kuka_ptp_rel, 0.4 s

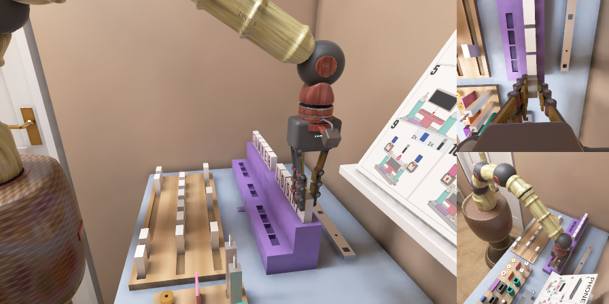R joints 21 41 20 62 0 57 -101, 712 -264 979, -1 0 -100, 98 -18 -1, 17. Torso joints 274. Base. Camera 395 -714 1303, 28 88 -38, 95 -31 -2

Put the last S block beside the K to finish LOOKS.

PTP_REL {A1 -0.01, A2 0.67, A3 0.39, A4 -0.10, A5 0.00, A6 -0.96, A7 0.01}
GRIP(12.2)
